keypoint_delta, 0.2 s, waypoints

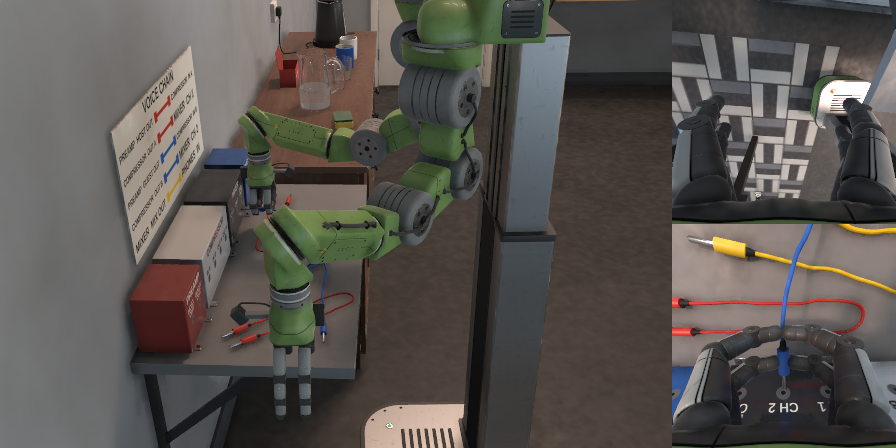R -218 907 1718, 2 100 0, -7 0 -100, 0, tips 18 -8 132, 18 6 131, -18 11 130, -18 -13 130. L -83 752 866, 0 100 0, 1 0 100, 126, tips 18 74 147, 18 -74 147, -18 -74 147, -18 74 147. Base. Camera 962, -1 48 88, 100 3 0

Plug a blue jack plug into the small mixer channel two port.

R486500501t500519484i500473476m500475481r500527480 L499500500 B500500500
